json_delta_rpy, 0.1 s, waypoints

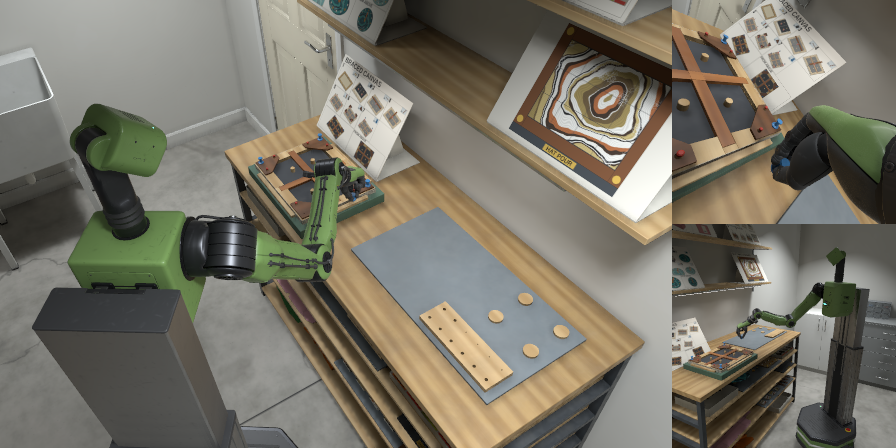R 648 -367 132, 4 -12 -99, 91 -40 9, 1, tips 15 36 124, 24 51 125, 7 53 125, -10 42 58. Base. Camera -672 -471 1294, 71 9 -70, 7 -100 -6

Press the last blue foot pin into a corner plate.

{"arm": {"position": {"x": -0.2, "y": 18.0, "z": -2.2}, "rotation": {"roll": 0.0, "pitch": 0.2, "yaw": 0.1}, "grip": 0.00, "thumb": {"thumb_x": 0.9, "thumb_y": 6.6, "thumb_z": -2.2}, "index": {"index_x": -1.7, "index_y": -3.5, "index_z": -1.4}, "middle": {"middle_x": -0.5, "middle_y": -2.9, "middle_z": -1.4}, "ring": {"ring_x": 0.0, "ring_y": -0.8, "ring_z": 0.6}}, "base": {"forward": 0.0, "left": 0.0, "turn_left": 0.1}}
